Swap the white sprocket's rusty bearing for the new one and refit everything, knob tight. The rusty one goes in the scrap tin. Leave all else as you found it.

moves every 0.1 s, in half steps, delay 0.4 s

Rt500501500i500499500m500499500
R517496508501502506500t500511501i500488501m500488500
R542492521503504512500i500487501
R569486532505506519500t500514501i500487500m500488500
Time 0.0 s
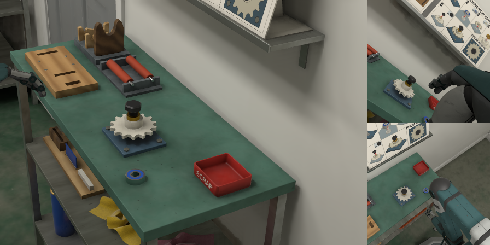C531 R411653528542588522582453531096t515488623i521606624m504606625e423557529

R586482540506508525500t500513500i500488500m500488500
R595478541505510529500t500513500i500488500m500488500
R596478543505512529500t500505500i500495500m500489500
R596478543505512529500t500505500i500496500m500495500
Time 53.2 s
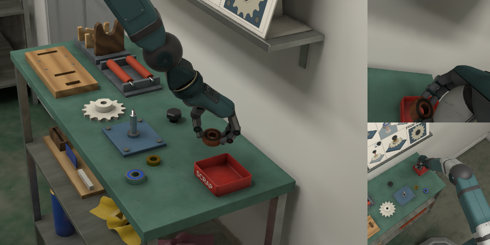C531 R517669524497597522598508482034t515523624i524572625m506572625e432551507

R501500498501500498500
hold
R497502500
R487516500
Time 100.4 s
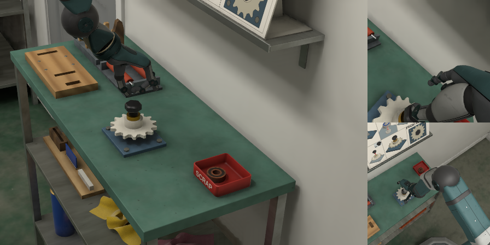C531 R469662560502600501590497544040t526529626i525607623m505560615e421526532

hold
R499502502492490497500t500512501i500492501m500492500
R498504503487480494500t500516501i500488501m500488500
R498506503481472492500t500514501i500487501m500488500
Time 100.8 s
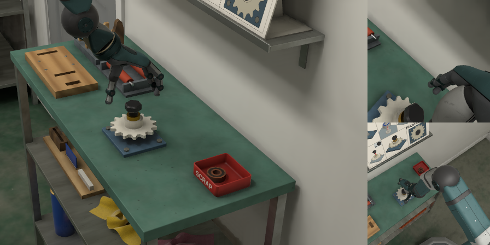C531 R469662560502600501590497544096t515489623i524606624m506604626e421526532

R496508505479468491500t500512500i500489500m500488500
R496508505479466491500t500512500i500489500m500488500
R496508505479466491500t500513500i500490500m500488500
R498506503479466491500t500510500i500490500m500488500
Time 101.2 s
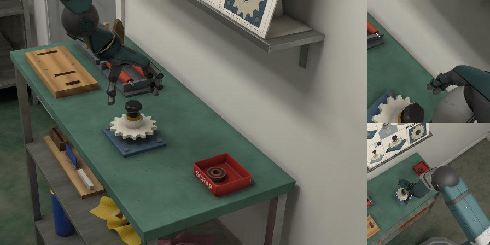C531 R469663560504600497587498550085t515498624i523598626m506599625e421526533

R495508503479468491500t500503500i500491500m500495500
R495510503483472492500t500502500i500495500m500495500
R496512502487478494500m500498499
R499518502491486495500t501516497i500493499m500491498
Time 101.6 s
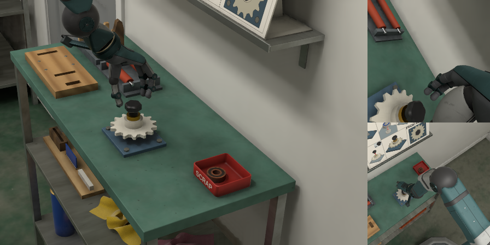C531 R468665560514597482571503571052t515515625i523582626m506582626e420528535

R500524500t500506499i500495499m500497499
R500518500t501516496i500491498m500491498
Rt500494501i500503500m501502501
Rt499494501m501503501
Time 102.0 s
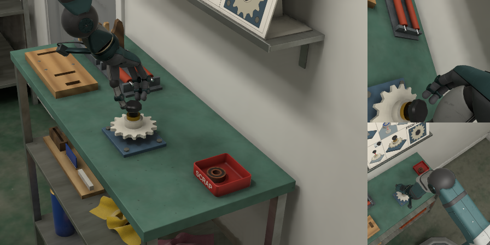C531 R468667560523594474557508582042t515518625i523576626m506576625e420530536

Rt500502500i500499500m500500501
Rt502522495i499489498m499490497
Rt504537487i498481495m499482494
Rt504539484i498480495m499481493
